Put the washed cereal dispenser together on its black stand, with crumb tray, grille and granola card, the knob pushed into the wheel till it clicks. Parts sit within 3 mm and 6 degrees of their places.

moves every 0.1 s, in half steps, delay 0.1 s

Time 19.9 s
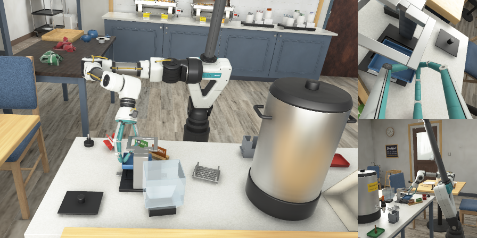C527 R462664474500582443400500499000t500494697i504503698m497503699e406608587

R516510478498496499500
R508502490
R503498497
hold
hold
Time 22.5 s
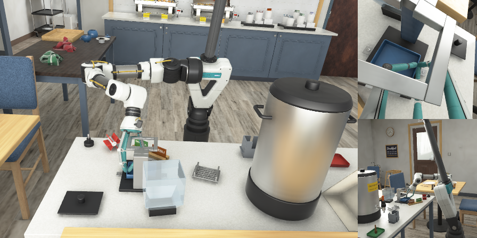C527 R465670470498582443400501505000t500494697i504503698m498503698e408612579

Rt500488500
Rm484506504
Rt500504500m477508505
Rt500507500m476508506
Rt500507500m475507505
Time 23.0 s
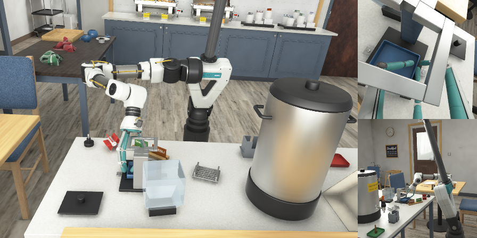C527 R465669470498582443400501505014t500484697i513507699m492506697e408612579

R501506504m475506505
Rm475506505
Rm475505505
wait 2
R499486510m477505505
R497462522
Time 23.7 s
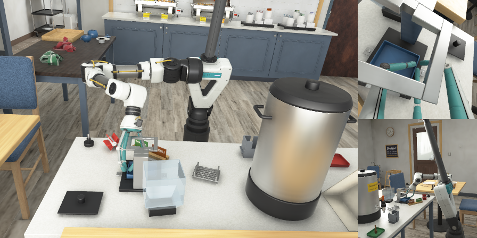C527 R465669470498582443400501505013t500489697i513507699m489506698e408612579

R495432545
R495414568m490505503
R496402585t500499501m510501500
R498404590t500497501m517497497
R499420578t500497501m515496497
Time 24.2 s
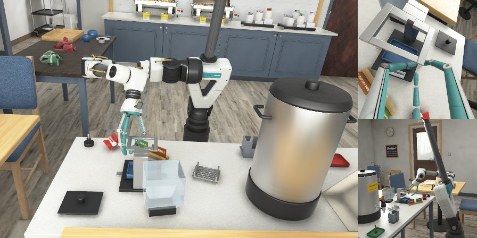C527 R464654482498582443400501505024t500488698i513507699m474512703e406608587

R500438561t500497501m508497498e494490540
R500464536m504499499
hold
hold
hold
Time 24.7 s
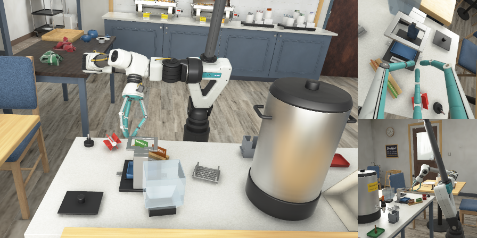C527 R464644492498582443400501505017t500485699i513507699m486508699e405605595

hold
B500501500
B501510500
B503525500
R509494503 B505541500
